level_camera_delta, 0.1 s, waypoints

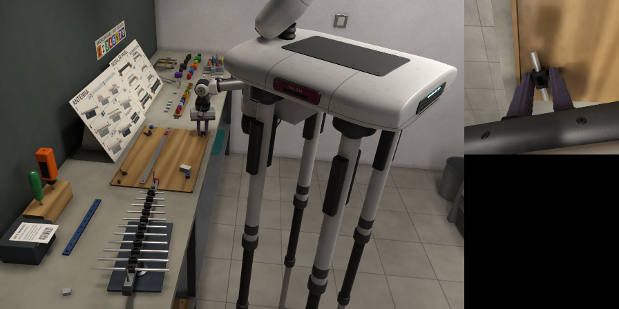R -99 894 1612, 0 100 0, -98 0 -17, 22. Base. Camera 917, 2 53 85, 100 -4 0

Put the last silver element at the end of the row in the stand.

R500500500500500500478 B500500500
